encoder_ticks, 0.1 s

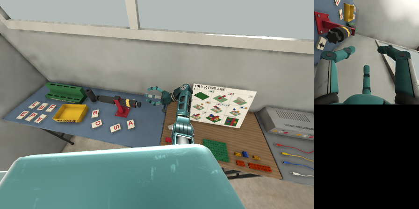R joints -73 47 55 53 -108 -70, 10 555 266, -97 26 0, 7 25 97, 64, tips 0 -40 153, 35 20 152, -35 20 153. Torso joints 689. Base. Head 86 52. Camera 35 75 777, 4 61 -79, 100 -7 0
1219,2580,2674,2654,817,1249,64,0,-40,153,35,20,152,-35,20,153,689,0,0,2048,3026,2639

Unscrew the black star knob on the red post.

1219,2581,2680,2656,812,1256,65,0,-41,153,35,20,152,-35,20,153,664,0,0,2048,3026,2639
